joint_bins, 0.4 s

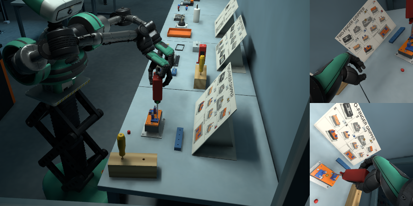R joints 124 10 -108 87 -98 77 -125, 525 34 274, 4 -34 -94, 96 28 -6, 37, tips 11 18 124, 22 69 124, 7 71 125, -10 43 56, -21 37 54. L joints 81 88 -70 130 68 -68 46, 440 298 208, 1 0 -100, -100 1 -1, 11, tips 15 -35 125, 24 -63 126, 7 -58 125, -9 -41 61, -21 -39 55. Torso joints 297. Base. Camera 975 -943 883, -36 75 -55, 90 43 0

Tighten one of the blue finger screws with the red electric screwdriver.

128 128 128 127 128 128 127 59 128 128 128 128 128 128 128 128 128 128 128 128 128 128 128 128 128 128 128 128 128 128 28 128 128 128 128 128 128 128 128 128 128 128 128 128 128 128 128 128 128 128
